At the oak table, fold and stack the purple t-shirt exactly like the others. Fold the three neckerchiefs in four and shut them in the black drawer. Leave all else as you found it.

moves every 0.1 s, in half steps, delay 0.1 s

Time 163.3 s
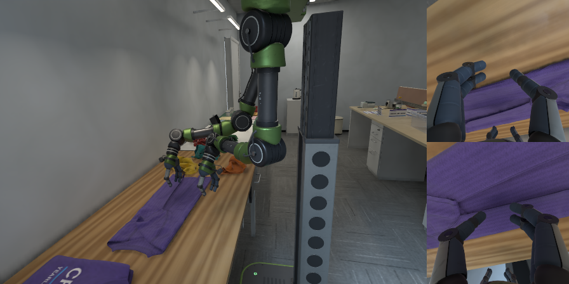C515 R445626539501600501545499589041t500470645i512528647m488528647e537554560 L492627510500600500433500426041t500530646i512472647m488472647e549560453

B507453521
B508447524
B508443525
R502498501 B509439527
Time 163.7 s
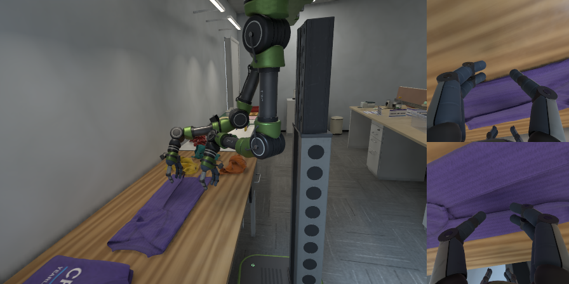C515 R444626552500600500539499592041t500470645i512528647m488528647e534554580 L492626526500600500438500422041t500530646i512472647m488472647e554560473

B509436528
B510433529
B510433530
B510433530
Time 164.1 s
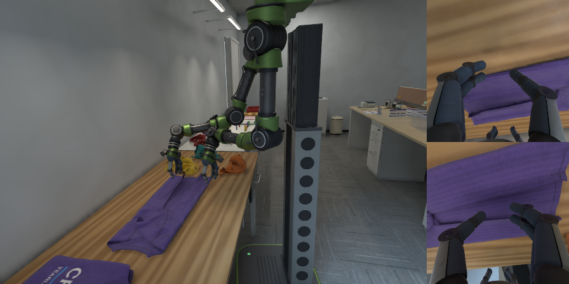C515 R441626569500600500531500595041t500470645i512528647m488528647e529554604 L492626547500600500445500417041t500530646i512472647m488472647e558560500

B510434529
B509436528
B509440527
B508444525
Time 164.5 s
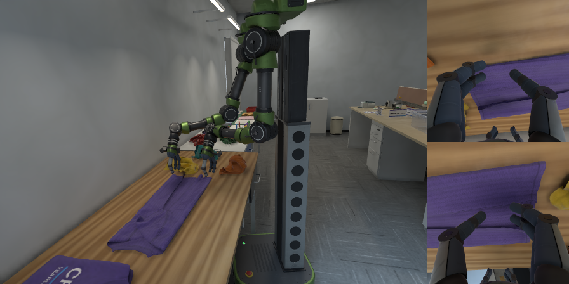C515 R437626585500600500523500597041t500470645i512528647m488528647e522554627 L490626568500600500452500412041t500530646i512472647m488472647e559560526

B507450522
B506456520
B505462517
B504469513
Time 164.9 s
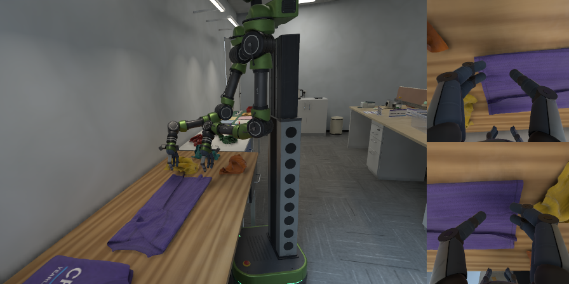C515 R433626597500600500517500599041t500470645i512528647m488528647e516554644 L487626583500600500458500409041t500530646i512472647m488472647e559560545

B503478509
B502487506
hold
hold
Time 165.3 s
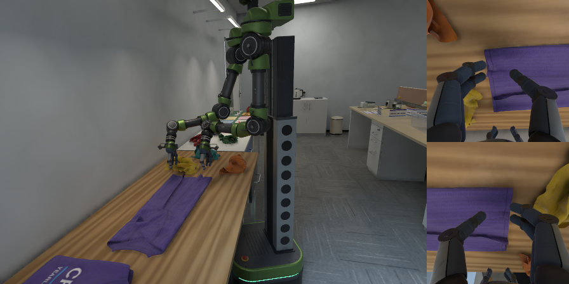C515 R431626602501600500514500599041t500470645i512528647m488528647e513554649 L485626590500600500461499408041t500530646i512472647m488472647e559560551

hold
hold
hold
hold
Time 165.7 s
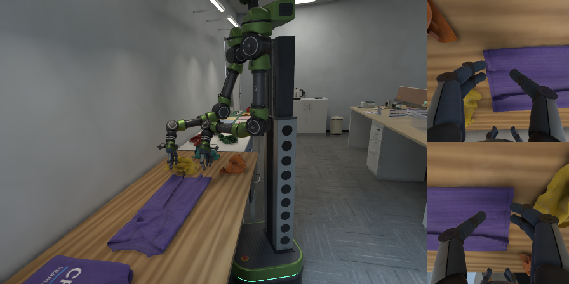C515 R432626601500600501514499599041t500470645i512528647m488528647e513554649 L486626588500600500460500408041t500530646i512472647m488472647e559560550

hold
hold
hold
hold
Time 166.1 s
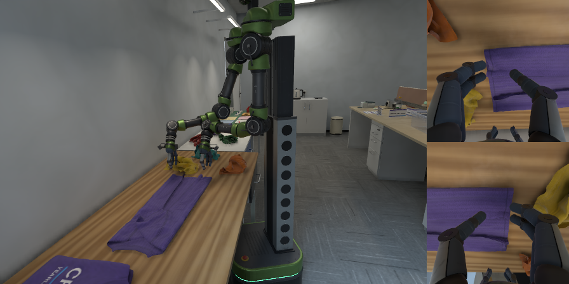C515 R432626602500600500514500599041t500470645i512528647m488528647e513554649 L485626589500600500460500408041t500530646i512472647m488472647e559560551

R502514501 L502514501500498500500
R502530504500502500500 L501530503
R501542506 L501542503500496500500
R502544504500504500500 L499544502
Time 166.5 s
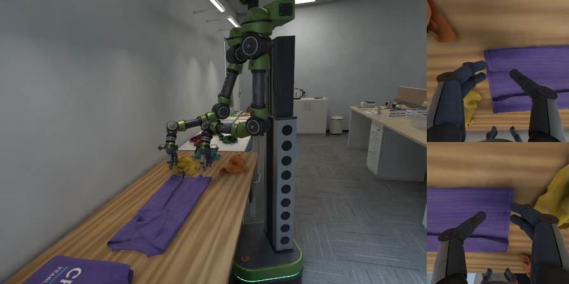C515 R432629602501600500515499599041t500470645i512528647m488528647e512553649 L485630589500600500461500408041t500530646i512472647m488472647e558560551

R502544504 L499546502500496500500
R504546505499504502500 L501546503500496500500
R502546504 L501546503500496500500
R502546504499504502500 L501544503502496501500
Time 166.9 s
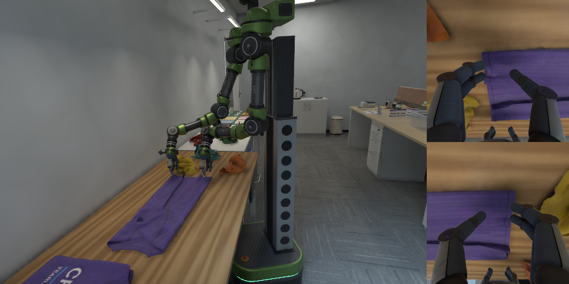C515 R432637602500600500516500599041t500470645i512528647m488528647e511553648 L485638589500600500463500407041t500530646i512472647m488472647e556560553

R502544504 L501544503502496501500
R502542504500504500500 L502542501500496500500
R502528504 L502530501
R502514501 L500514500500498500500
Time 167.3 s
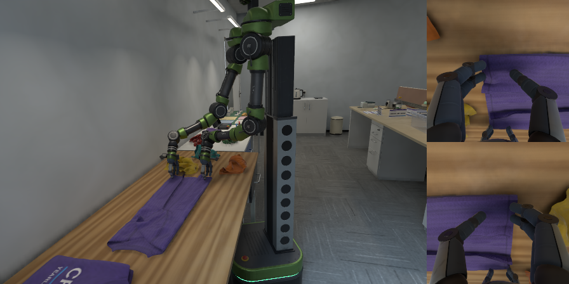C515 R432645603500600500518500598041t500470645i512528647m488528647e508551647 L485645590500600500466500406041t500530646i512472647m488472647e553560555

L502504501
hold
hold
hold
R502500501
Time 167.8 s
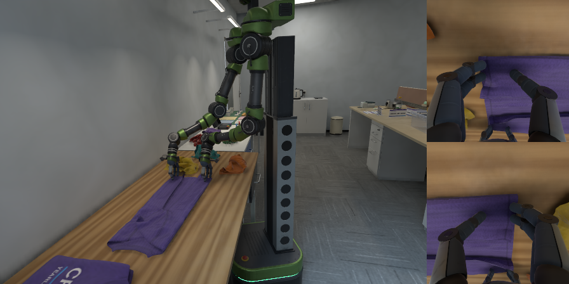C515 R432646603500600500519500598041t500470645i512528647m488528647e507551647 L485646590500600500466500406041t500530646i512472647m488472647e553560555

R502502501 L500502500
R502504501 L500504500
R502506501 L501504498
R502508501 L503506499
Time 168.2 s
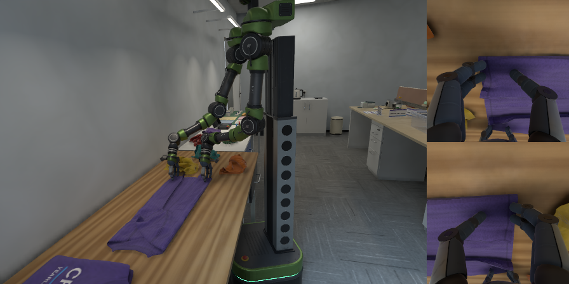C515 R432647603500600500519500598041t500470645i512528647m488528647e507551647 L485647590500600500466500406041t500530646i512472647m488472647e553560555

R503508499 L503506499
R503508499 L502506501
R503508499 L502504501
hold
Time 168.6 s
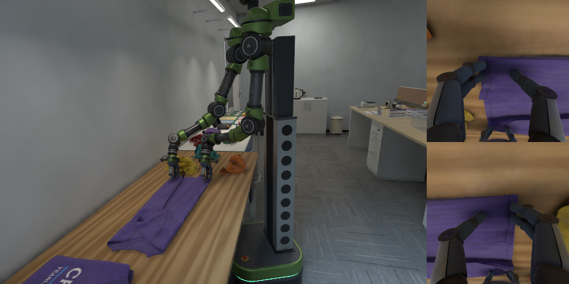C515 R432648603500600500519500598041t500471645i512528647m488529646e506550646 L485648590500600500466500406041t500530646i512472647m488472647e553560556

L503504499
hold
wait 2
Li500499500
hold
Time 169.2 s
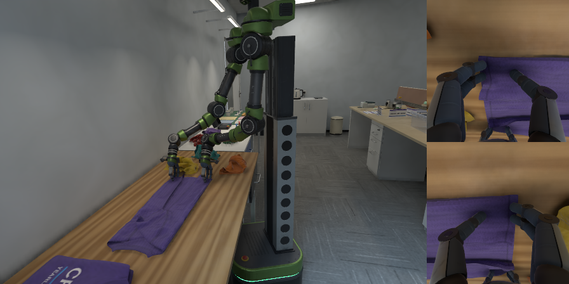C515 R432648603500600500519500598041t500471645i512528646m488529646e506550646 L485648590500600500466500406040t500529646i512472646m488472647e553560556

Rt500501500i500499500m500499500 Lt500498500i500501501m500501500
R501504498t500505500i500495500m500495500 L499502497t500495500i500504501m500505500
R502504497 L499502494t500495500
R501504494t500505500 L498504492t500495500i500505500m500505500
R503504492t500505500i500496500m500496500 L499504490t500495500i500506500m500505500
R501504491t500505500i500496500m500496500 L499504490t500495500i500506500m500505500
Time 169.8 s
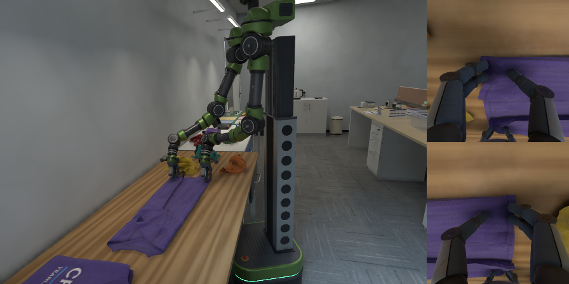C515 R431648602500600500519500598031t500476645i512524646m488524646e505550646 L484648589500600500466500406030t500524646i512477647m488477647e553560556

R501504491t500505500i500496500 L499504490t500494500i500505500m500505500
R503504492t500505500i500496500m500496500 L499504490t500494500i500505500m500505500
R503504492t500505500i500496500 L499504490t500494500i500505500m500505500
R503506492t500505500i500496501m500496501 L499504490t500494500i500505500m500505500
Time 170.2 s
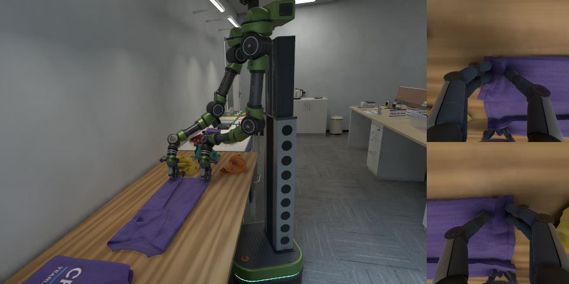C515 R431648601500600500519500598022t500481645i512520646m488521646e504549645 L484648588500600500466500406019t500518646i512482647m488482647e553560555

R503506492t500505500 L501504491t500494499i500505500m500505500
R503506492t500505500i500496500m500496500 L501504491t500493499i500505500m500505500
R503506492t500505500i500495500m500495500 L499504490i500505500m500506500
R503506492t500505500i500495500m500495500 L499506490t500497500i500505500m500506500
